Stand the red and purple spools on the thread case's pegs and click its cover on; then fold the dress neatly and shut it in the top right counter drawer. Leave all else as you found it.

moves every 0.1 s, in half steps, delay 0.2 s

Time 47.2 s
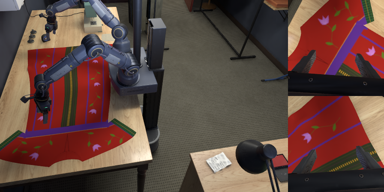C545 R316742659473596505522501598088e406653654 L364742447478596483440500580088e444649485

B524496499
B516498500
B508499500
hold
hold
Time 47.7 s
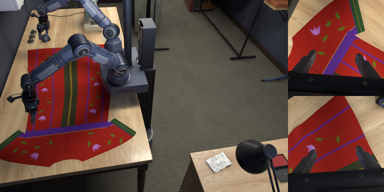C545 R302742659473596505522501598088e391652654 L350742447478596483440500580088e428649485

hold
hold
R478520509503500508500 L477520487495500506500
R453540519505502518500 L456542472490500515500
R436558527505502522500 L440558462487502518500
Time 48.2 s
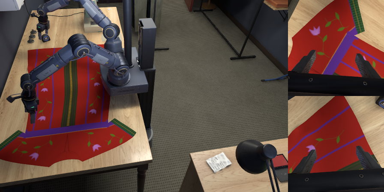C545 R302742659472596506522501598088e390653654 L349742447477596483440500580088e427649485

R430562531506500525500 L431562458483502521500
R426566533508502526500 L428564456482502523500
R424566532507502528500 L430566457484502523500
R424568532508502529500 L429568454483500525500
R426564533508502529500 L428564456483500525500
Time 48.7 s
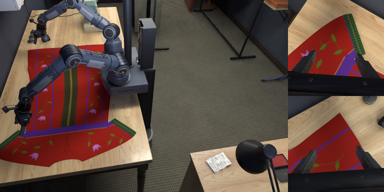C545 R283759667453587511523500597088e380666654 L332759436461587471441500581088e415662482

R428562530507500528500 L430564457482502523500
R435564529506500525500 L437564461483502521500
R452568521504502520500 L455568474490500517500
R475564510503502512500 L478564485495500511500
R493554505 L492554494
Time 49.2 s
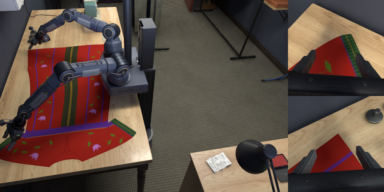C545 R263778675434574517524500597088e369691654 L313778425445573460442500581088e402687480

R502542501 L501542498
R503532499 L502530501
R503522499 L502524501
R502512501 L502512501
R504508500
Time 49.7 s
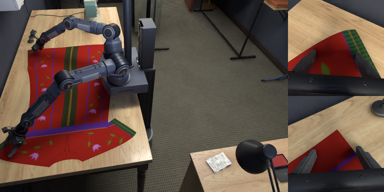C545 R261791676432571518525500597088e367707653 L311791424442571459442499581088e399702480

hold
L504506502501500498500
hold
R505510498 L504508502
R505512498499500497495 L504510502501500498495
R504512495 L503510504
R503512490 L502510505
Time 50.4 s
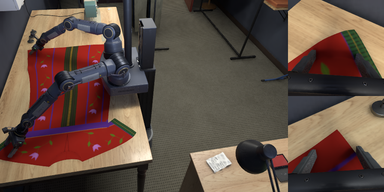C545 R261791676431570518525500597088e367708653 L311791423442570459442500581088e399703480

R502512487 L500510509503500499500
R502512486499500497495 L499512511
R502512483 L499510511501500498495
R502512483499498497495 L499510511
R503512484 L499510511503500499495
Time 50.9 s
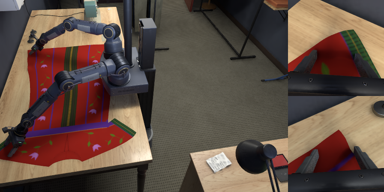C545 R260791675431570519525499597078e366709651 L310791424442570459442500581083e398704481

R503512484499500497495 L500512509
R503512484 L500512509502500496495
R503512484500500496495 L499510511
R503512484 L501510512503500499495
R502514486502500496495 L501512512
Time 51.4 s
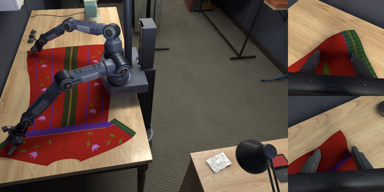C545 R259791671431570519525499597068e366709649 L309791426442570458442500581069e397704483

R503512488 L503510508503500499495
R505512494502500496495
R506514496 L504510506502500496495
R507514499502500496495 L504512506
L505512504503500499495
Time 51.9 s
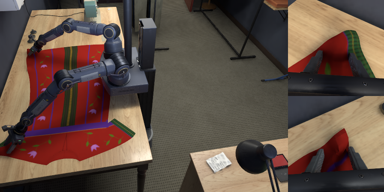C545 R259791669431570520525498597053e365709646 L308791427441570458442499581059e397703484

R509514500500500496495 L505510504
L505510503504500497495
R508512502502500496495
L505510504501500498495
R506512501500500496495
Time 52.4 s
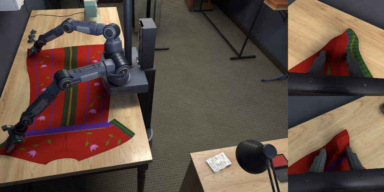C545 R259791668431570519525498597044e365709646 L308791427442570459442499581044e397704484

L505510504503500499495
R508512502502500496495
L505510503502500496495
R506512501502500496495
L505510504503500499495
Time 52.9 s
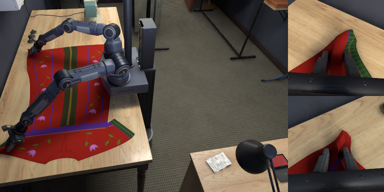C545 R259791668431570519525498597030e365709646 L308791427442570459442499581035e397703484

R506512501499500497495
L505510504501500498495
R508512502500500496495
L505510504502500496495
R506512501501500498495
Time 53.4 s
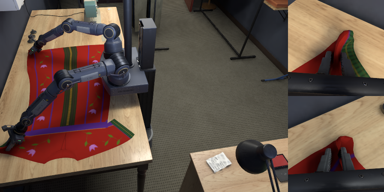C545 R259791668431570519525498597021e365709646 L308791427442570459442499581021e397703484

L505510503503500499495
R507512499500500496497
L505510503501500498497
R507512499499500497497
L505510503502500496497
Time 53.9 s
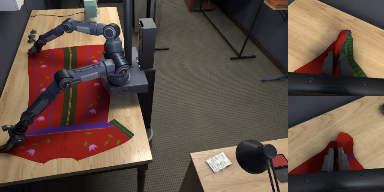C545 R259791669431570519525497597009e365709646 L308791427441570459442499581012e397703483

R506512501500500496497
hold
hold
R515484501498500499500 L513486502501500498497
R523456502 L518464504
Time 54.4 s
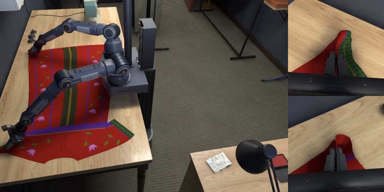C545 R259791669431570519525497597002e365709646 L308791427442570459442499581004e397703483

R522434504497500501505 L518446504
R520440505496500500500 L516450503500500500505
R513464502 L511468501
hold
hold
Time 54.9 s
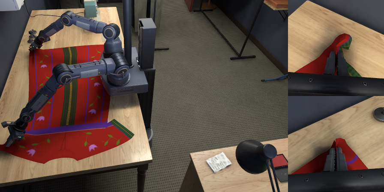C545 R263780669431571518524500597002e367694648 L311782428442571459442499581004e398692484

hold
hold
hold
R505494503500502500500 L505496503501500498500
R522476506498504495500 L520480505503496495500
R543456507494506488500 L537462507507494490500
